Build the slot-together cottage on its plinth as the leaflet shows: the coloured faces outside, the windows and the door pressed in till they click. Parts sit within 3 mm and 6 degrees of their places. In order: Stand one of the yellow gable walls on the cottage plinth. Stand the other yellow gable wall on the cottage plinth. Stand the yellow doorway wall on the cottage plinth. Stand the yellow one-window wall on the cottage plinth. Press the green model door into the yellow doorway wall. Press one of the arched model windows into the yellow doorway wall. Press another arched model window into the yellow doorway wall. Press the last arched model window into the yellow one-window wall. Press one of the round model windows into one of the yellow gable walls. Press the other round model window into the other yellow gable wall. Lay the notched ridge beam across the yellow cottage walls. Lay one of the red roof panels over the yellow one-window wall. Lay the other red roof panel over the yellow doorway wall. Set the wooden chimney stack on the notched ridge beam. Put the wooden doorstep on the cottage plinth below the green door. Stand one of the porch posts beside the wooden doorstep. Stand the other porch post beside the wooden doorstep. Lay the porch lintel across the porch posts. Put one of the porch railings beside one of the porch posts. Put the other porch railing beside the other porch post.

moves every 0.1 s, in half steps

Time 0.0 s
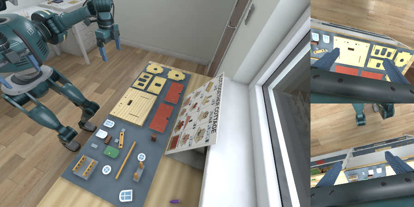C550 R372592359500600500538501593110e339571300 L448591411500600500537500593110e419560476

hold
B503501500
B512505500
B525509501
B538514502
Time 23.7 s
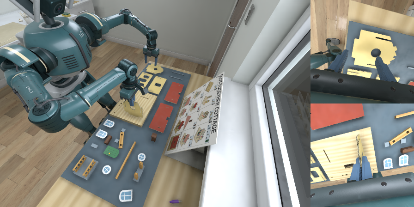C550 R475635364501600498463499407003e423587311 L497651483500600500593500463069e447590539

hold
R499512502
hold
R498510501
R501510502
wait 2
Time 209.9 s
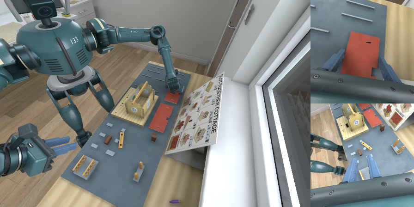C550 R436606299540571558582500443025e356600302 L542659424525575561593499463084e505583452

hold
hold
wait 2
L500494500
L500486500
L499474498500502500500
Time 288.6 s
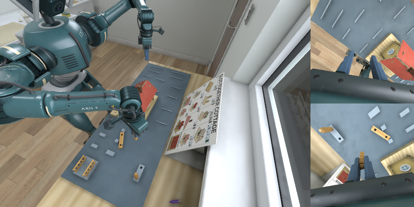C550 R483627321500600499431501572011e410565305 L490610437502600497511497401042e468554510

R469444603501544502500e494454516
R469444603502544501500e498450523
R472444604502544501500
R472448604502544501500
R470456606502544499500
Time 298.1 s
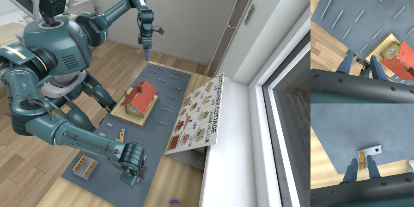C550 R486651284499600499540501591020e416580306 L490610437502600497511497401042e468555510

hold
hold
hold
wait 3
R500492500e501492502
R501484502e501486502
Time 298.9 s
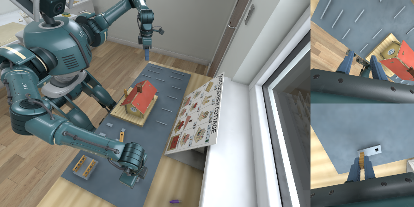C550 R486651284499600499541501591011e416580306 L490610437502600497511497401042e468555510

R499474504e496478501
R495466512e488476495
R489456528e480466489
R485452550
R478454575502498499500
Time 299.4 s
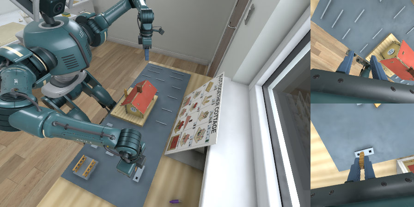C550 R483640292499600499541501591011e412572304 L490610437502600497511497401042e468555510

R471456596
R466456606e467454493
R465458610501498502500e475454501
R466460612e483458507
R466460614502498501500e489460512
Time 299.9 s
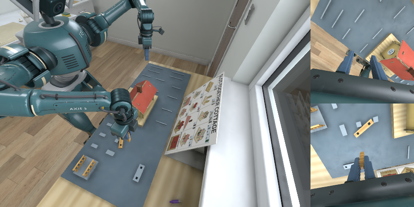C550 R475629320500600499539501592011e404560303 L490610437502600497511497401042e468555510

R464458614
R464458614
R466460612
R466462612502498501500e511462530
R466470612e516462535
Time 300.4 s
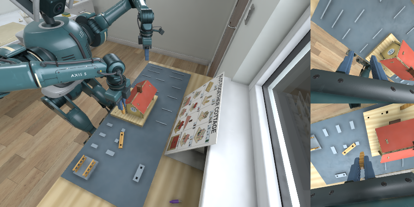C550 R466618350499600500538500593011e404550308 L490610437502600497511497401042e468555510

R466482612e522468540
R468508605500498500500e530478539
R470532598e539488541
R472560589502498501500e547502541
R475578580
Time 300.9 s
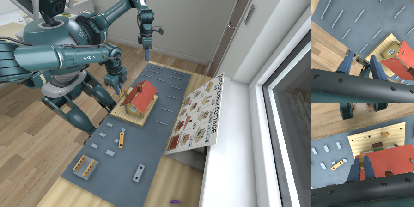C550 R458626376499600500537500593011e413545319 L490610437502600497511497401042e468554510

R481582564
R485572548
R490554530
R495536518
R498524509
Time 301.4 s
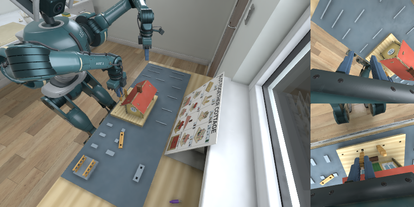C550 R455641385499600501537500593011e423550326 L490610437502600497511497401042e468555510

R501518502
R500510500
hold
R500500500
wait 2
R500504500e502498506
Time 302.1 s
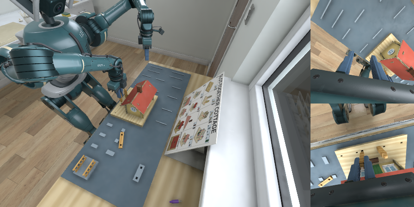C550 R455643385499600501537500593011e424552327 L490610437502600497511497401042e468555510

R500510500e502496508
R502512499499500502500e506502507
R502512499
R500510500
R500508500
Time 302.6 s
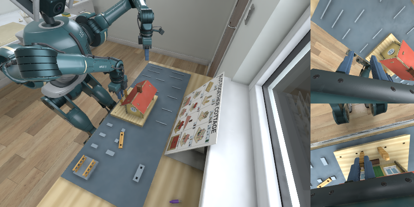C550 R455646385498600500537501593011e425552328 L490610437502600497511497401042e468555510

R500506500
R500508500
R500508500
R500510500
R500510500
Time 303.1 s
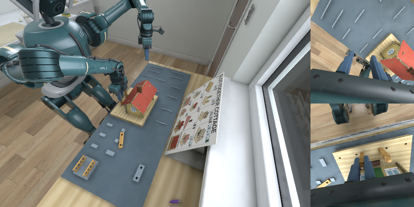C550 R455648385498600500536501593011e426553329 L490610437502600497511497401042e468555510

R500508500
R500506500
R500506500
R500506500
hold
hold
R500500500
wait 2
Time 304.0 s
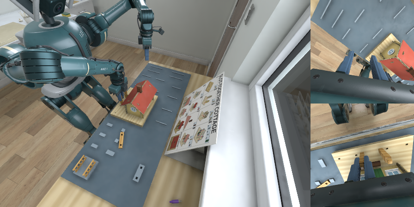C550 R455649385498600500536501593011e426554329 L490610437502600497511497401042e468555510

hold
R500500500500500500519
hold
hold
hold
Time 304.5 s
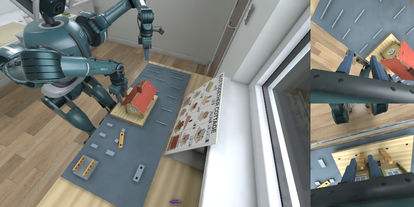C550 R455649385498600500536501593030e426554329 L490610437502600497511497401042e468555510

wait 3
R500494500
R500486500
R499470498
R501454498500498500500
R501446489500488500500
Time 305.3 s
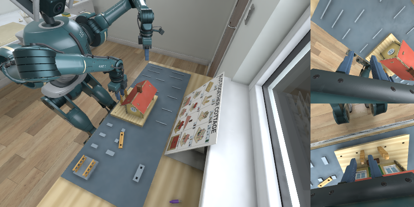C550 R455643385498600500536501593030e424552327 L490610437502600497511497401042e468555510

R503444480500478500500
R505452467500462500500e470488469
R508462454500448500500e468498461
R510474441499436498500e466510454
R510484435499426498500e467520449
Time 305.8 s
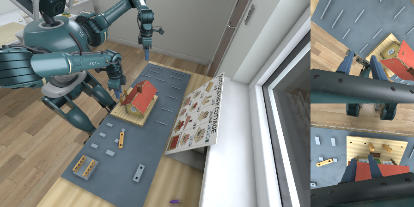C550 R457631375499600500499500600030e416550318 L490610437502600497511497401042e468555510

R512494432499422498500e467524451
R511504430500422500500e470530454
R511522430500422500500e473538458
R512534432499422498500e476540461
R509548431499422498500e480544466
